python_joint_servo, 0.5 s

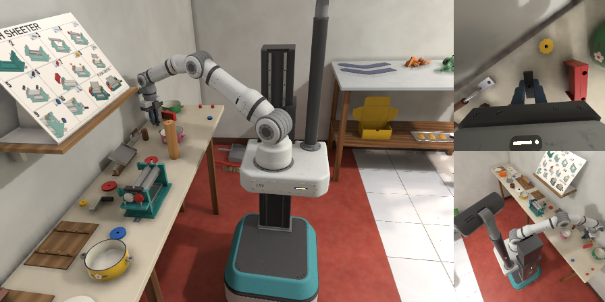R joints 114 55 58 0 67 2, -231 -640 33, 0 1 -100, -90 44 0, 17. Torso joints 399. Base. Camera 1151 75 713, -84 -20 -51, -20 98 -6
arm.servo_j([1.997, 0.961, 1.013, -0.002, 1.178, 0.028])
arm.gripper.move(0.017)
torso.move(0.399)
base.move(0.000, 0.000, 0.000)

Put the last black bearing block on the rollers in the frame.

arm.servo_j([1.920, 0.703, 1.356, 0.041, 1.041, 0.008])
arm.gripper.move(0.008)
